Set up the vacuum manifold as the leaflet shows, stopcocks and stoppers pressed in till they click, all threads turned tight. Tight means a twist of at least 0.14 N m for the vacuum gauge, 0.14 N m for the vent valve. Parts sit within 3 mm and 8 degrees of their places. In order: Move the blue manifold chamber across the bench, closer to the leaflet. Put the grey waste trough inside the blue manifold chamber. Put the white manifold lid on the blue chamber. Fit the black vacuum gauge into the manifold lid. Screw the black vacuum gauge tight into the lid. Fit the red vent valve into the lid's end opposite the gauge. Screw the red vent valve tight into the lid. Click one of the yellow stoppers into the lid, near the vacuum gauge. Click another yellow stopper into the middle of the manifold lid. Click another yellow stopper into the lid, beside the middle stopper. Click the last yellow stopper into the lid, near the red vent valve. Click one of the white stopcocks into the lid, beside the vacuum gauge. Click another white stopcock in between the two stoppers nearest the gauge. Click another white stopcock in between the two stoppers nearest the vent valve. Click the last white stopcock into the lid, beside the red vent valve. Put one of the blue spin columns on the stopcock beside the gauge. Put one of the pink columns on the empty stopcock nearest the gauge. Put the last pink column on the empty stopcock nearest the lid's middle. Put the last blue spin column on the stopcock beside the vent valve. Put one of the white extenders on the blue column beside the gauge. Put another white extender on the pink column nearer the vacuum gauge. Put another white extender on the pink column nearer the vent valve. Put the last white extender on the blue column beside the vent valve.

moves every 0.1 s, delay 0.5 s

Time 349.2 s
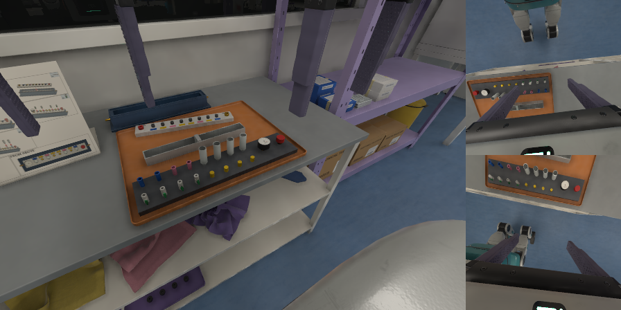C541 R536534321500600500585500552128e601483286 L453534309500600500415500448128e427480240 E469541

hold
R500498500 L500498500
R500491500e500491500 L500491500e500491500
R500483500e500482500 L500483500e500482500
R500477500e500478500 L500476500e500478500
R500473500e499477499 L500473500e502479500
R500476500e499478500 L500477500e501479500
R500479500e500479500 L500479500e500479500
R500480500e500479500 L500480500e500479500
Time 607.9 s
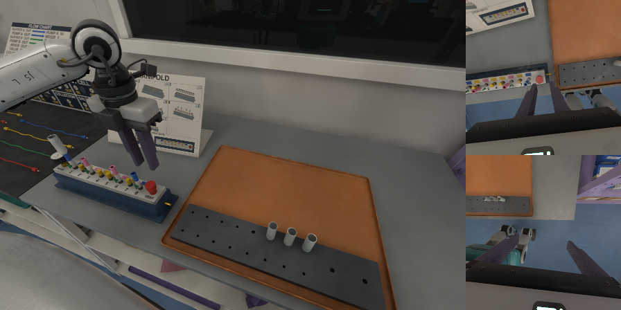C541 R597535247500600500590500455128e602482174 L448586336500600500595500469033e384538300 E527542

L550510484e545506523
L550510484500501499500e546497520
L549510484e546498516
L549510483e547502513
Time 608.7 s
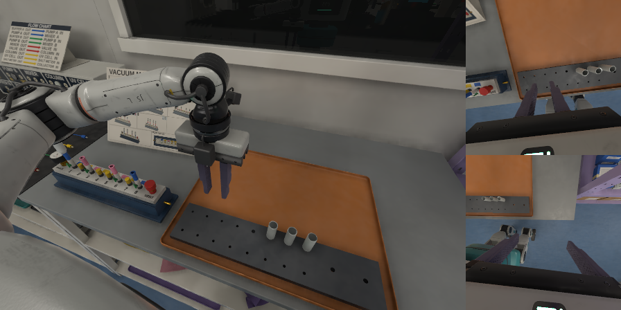C541 R597534247500600500590500455128e602482174 L492595322499600500595501468033e417544324 E527542

L528519491
L515517496
L505510498
hold
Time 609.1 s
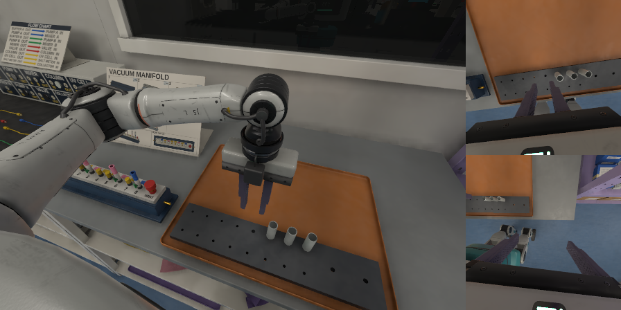C541 R597534247500600500590500455128e602482174 L513600315500600500595500468033e438545328 E527542

L500500500
L500500501500500500500
hold
L500501500
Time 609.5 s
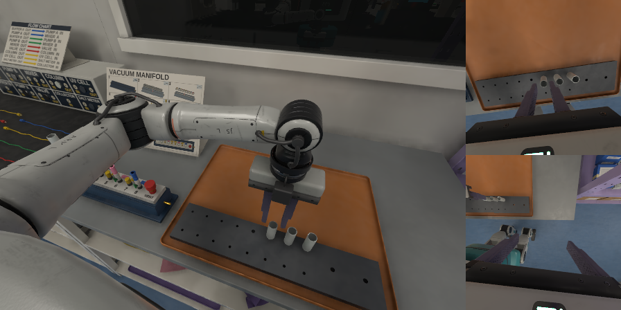C541 R597534247500600500590500455128e601482174 L524608312500600500595500468033e451549328 E527542

L500508500
L500517500
L500523501
L500524501
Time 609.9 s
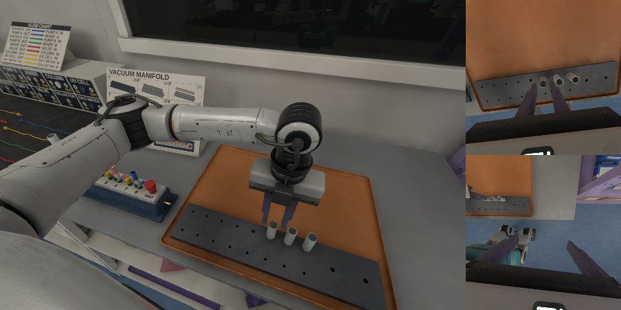C541 R597534247500600500590500455128e602482174 L524608312500600500595500468033e451550328 E527542

L500521500
L500517500
L500510500
hold
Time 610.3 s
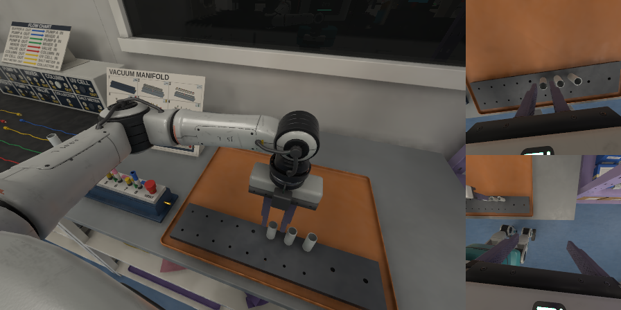C541 R597534247500600500590500455128e602482174 L524613312500600500595500468033e451552327 E527542

hold
L500499500500500500467
hold
L500500500
